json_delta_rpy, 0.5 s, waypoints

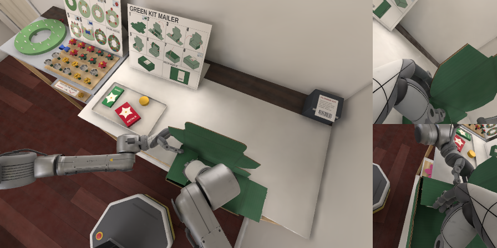R 476 -268 107, -12 -30 -95, 36 88 -32, 104, tips 7 -27 125, 24 102 135, 6 103 135, -11 103 131. L 581 -148 81, -4 -100 -5, -100 4 9, 26, tips 15 -29 134, 25 -71 135, 6 -71 135, -11 -72 131. Base. Camera 427 -275 728, 34 23 -91, 47 -88 -4

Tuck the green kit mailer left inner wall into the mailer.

{"right": {"position": {"x": 11.6, "y": 69.5, "z": 4.0}, "rotation": {"roll": -0.2, "pitch": 0.5, "yaw": 15.7}, "grip": 0.95, "thumb": {"thumb_x": -0.2, "thumb_y": 2.5, "thumb_z": 1.0}, "index": {"index_x": 0.0, "index_y": -12.6, "index_z": 0.1}, "middle": {"middle_x": 0.0, "middle_y": -12.4, "middle_z": 0.1}, "ring": {"ring_x": 0.0, "ring_y": -13.6, "ring_z": 0.1}}, "left": {"position": {"x": -1.0, "y": -0.3, "z": -4.5}, "rotation": {"roll": 0.2, "pitch": -0.2, "yaw": 0.1}, "grip": 0.29, "thumb": {"thumb_x": -1.0, "thumb_y": 4.5, "thumb_z": 0.9}, "middle": {"middle_x": 0.0, "middle_y": 0.5, "middle_z": 0.2}, "ring": {"ring_x": 0.0, "ring_y": -0.1, "ring_z": 0.0}}, "base": {"forward": 0.0, "left": -0.1, "turn_left": 0.0}}
